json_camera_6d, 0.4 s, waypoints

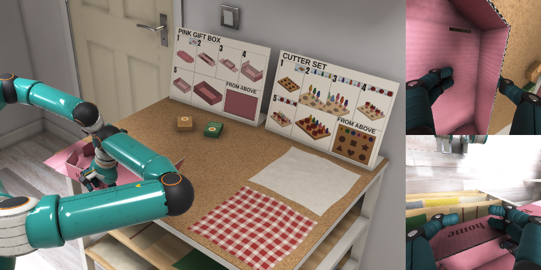R -302 178 1360, -24 72 65, -76 -56 34, 47, tips 0 -32 129, 12 31 131, -12 31 131. L -279 66 1522, 26 54 80, 49 -79 37, 71, tips 0 44 143, 12 -44 144, -12 -43 144. Base. Camera 897, 0 -85 -53
{"right": {"position": [-0.302, 0.178, 1.360], "rotation": [-0.609, 0.414, -0.677, -0.756, -0.561, 0.337], "gripper": 0.047, "thumb": [0.000, -0.032, 0.129], "index": [0.012, 0.031, 0.131], "middle": [-0.012, 0.031, 0.131]}, "left": {"position": [-0.279, 0.066, 1.522], "rotation": [-0.835, -0.295, 0.464, 0.487, -0.789, 0.375], "gripper": 0.071, "thumb": [0.000, 0.044, 0.143], "index": [0.012, -0.044, 0.144], "middle": [-0.012, -0.043, 0.144]}, "base": [0.000, 0.000, 0.000]}

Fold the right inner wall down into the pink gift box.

{"right": {"position": [-0.297, 0.189, 1.329], "rotation": [-0.606, 0.413, -0.680, -0.757, -0.560, 0.335], "gripper": 0.047, "thumb": [0.000, -0.032, 0.130], "index": [0.012, 0.031, 0.131], "middle": [-0.012, 0.032, 0.131]}, "left": {"position": [-0.279, 0.075, 1.527], "rotation": [-0.835, -0.297, 0.464, 0.486, -0.794, 0.365], "gripper": 0.073, "thumb": [0.000, 0.039, 0.143], "index": [0.012, -0.049, 0.146], "middle": [-0.012, -0.053, 0.144]}, "base": [0.000, 0.000, 0.000]}
